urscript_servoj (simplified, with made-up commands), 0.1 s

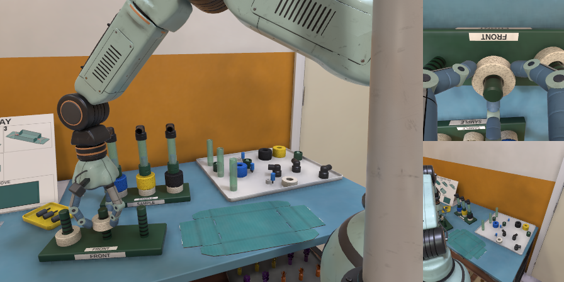R joints -41 50 82 -5 45 14, 433 387 74, -1 -1 -100, 86 50 -1, 46, tips 0 -31 146, 26 16 146, -27 15 146. Torso joints 307. Base. Camera -154 449 406, 82 -50 -28, -53 -85 -3
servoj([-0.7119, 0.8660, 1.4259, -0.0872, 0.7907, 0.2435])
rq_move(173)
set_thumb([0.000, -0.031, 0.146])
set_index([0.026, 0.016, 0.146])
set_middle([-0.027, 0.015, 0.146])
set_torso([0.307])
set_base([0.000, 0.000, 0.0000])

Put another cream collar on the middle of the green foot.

servoj([-0.7094, 0.9091, 1.4201, -0.0904, 0.7513, 0.2458])
rq_move(200)
set_thumb([0.000, -0.020, 0.143])
set_index([0.012, 0.008, 0.141])
set_middle([-0.013, 0.007, 0.141])
